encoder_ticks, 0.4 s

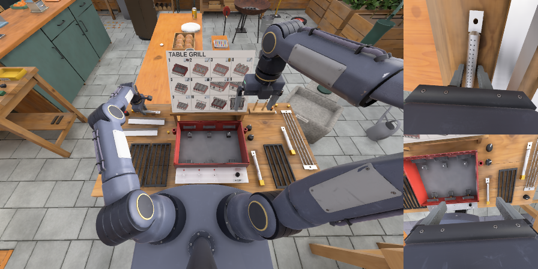R joints -6 9 12 95 -21 84 22, 401 -194 1191, 0 0 -100, 0 -100 0, 110. L joints 21 76 10 31 -28 60 -105, 698 377 837, 17 -2 -98, -98 9 -18, 29. Torso joints 581. Base. Camera 42 -1 1580, 53 -1 -85, -2 -100 0
1977,2146,2188,3124,1810,3004,2298,110,2281,2914,2161,2397,1732,2725,852,29,581,0,0,2048

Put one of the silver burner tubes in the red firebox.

1977,2146,2188,3124,1810,3004,2298,110,2282,2916,2162,2393,1733,2728,845,0,581,0,0,2048
